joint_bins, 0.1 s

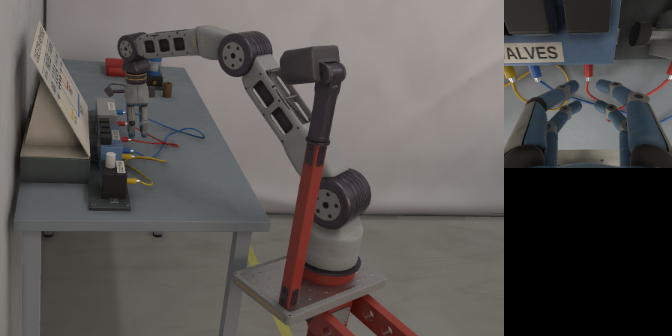R joints -15 44 63 -4 77 42, 976 162 922, -4 -8 -100, 90 -43 -1, 25, tips 18 -21 147, 18 20 146, -18 18 147, -18 -18 147. Torso joints 283. Base. Camera -599 1149 1596, 68 -63 -38, -63 -76 13

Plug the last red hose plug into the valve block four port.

131 122 131 128 131 125 47 128 128 128 128 128 128 128 128 128 128 128 128 128 128 128 128
